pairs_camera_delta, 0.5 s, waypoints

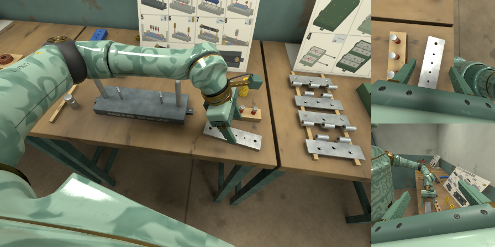R 383 -94 181, -91 -28 30, 35 -91 23, 110. L 138 10 498, 47 62 63, -33 79 -53, 76. Base. Camera 1331, 0 -55 -84

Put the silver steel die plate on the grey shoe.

R: position x=+0 y=+0 z=+0 rotation rx=+0.1 ry=+0.0 rz=+0.0 | L: position x=+2 y=+8 z=+14 rotation rx=+0.9 ry=-0.8 rz=-0.7
